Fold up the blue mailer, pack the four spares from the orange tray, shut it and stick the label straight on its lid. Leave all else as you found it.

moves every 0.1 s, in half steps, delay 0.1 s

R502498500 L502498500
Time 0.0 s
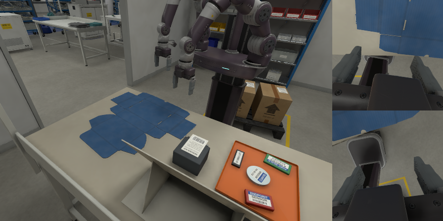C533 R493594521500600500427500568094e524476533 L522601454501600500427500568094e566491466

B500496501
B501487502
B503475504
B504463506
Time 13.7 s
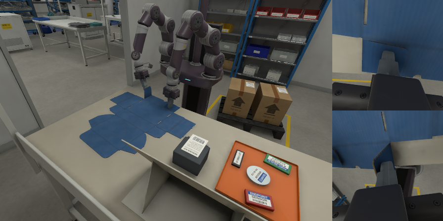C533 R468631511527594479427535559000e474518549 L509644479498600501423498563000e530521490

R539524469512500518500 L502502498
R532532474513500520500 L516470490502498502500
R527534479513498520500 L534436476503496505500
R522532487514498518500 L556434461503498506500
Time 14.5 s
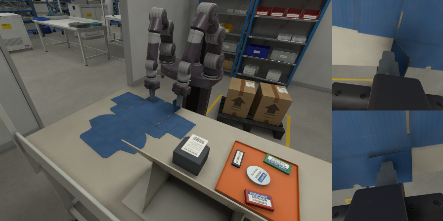C533 R478643503502600498422503562000e485522529 L521632464494600504422493562000e546512487

R468436524497500495500 L475514406497496495500
R446434543497500494500 L467514405495498495500
R433454549496500497500 L464516406495500495500
R430480511493500507500 L463516404494500497500
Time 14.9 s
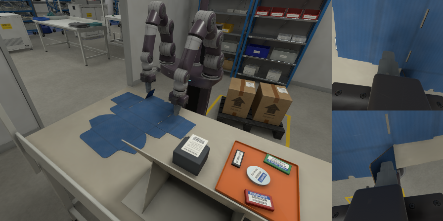C533 R469632509505600496422506562000e484515538 L515635444498600502420497561000e542520475

R434500463492500517500 L465516402494500497500
R450510426491500519500 L465516400496502497500
R464512408492500515500 L465518404496502497500
R471514401495500509500 L471522419496502497500
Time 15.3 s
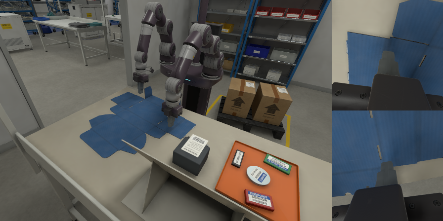C533 R457632500495599490421502562000e479516538 L507639423501600501421500561000e537532465

R473514399 L478528440496502497500
R475514400 L488530468
R476514398 L497530490
R476514398 L500518498
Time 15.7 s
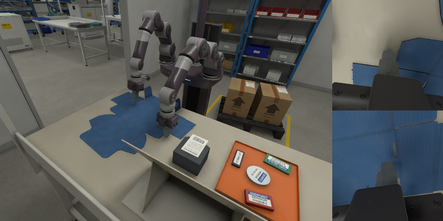C533 R451636478492599490421500562000e477525526 L502646412503600500422502562000e533545458

R475516402498502502500
R479524420
R486532442
R492534469
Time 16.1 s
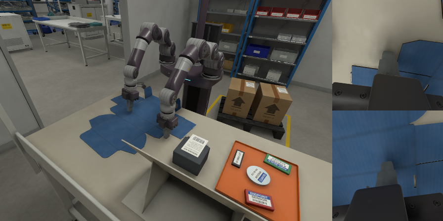C533 R446640459491599490422499562000e474539515 L502646412502600499422502562000e533547457

R497532492
R498518500
hold
hold
